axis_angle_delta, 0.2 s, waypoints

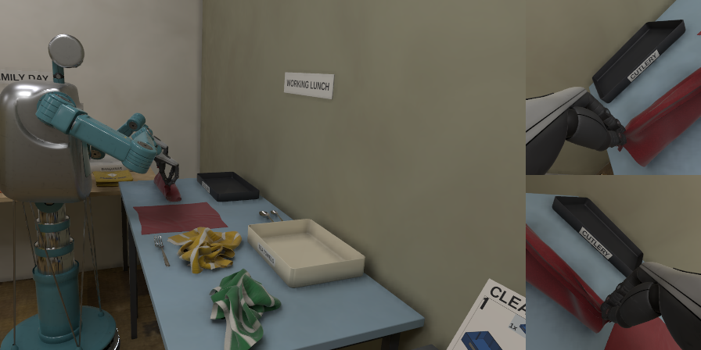R 453 -53 81, 0 0 -100, 100 0 0, 0, tips 14 40 124, 21 45 124, 5 49 125. L 456 198 107, 0 0 -100, -100 0 0, 0, tips 15 -39 125, 22 -49 125, 5 -47 126. Base. Camera 160 -1744 551, 38 89 -24, 92 -38 5

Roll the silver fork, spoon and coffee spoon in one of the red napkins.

right position: 0.8 0.1 -0.1; thumb: 0.4 2.7 -1.3; index: -0.2 -1.5 -0.7; middle: 0.0 -0.8 -0.4
left position: 1.1 0.1 -0.2; thumb: 0.3 -3.0 -1.3; index: -0.3 1.8 -0.8; middle: 0.0 1.0 -0.6
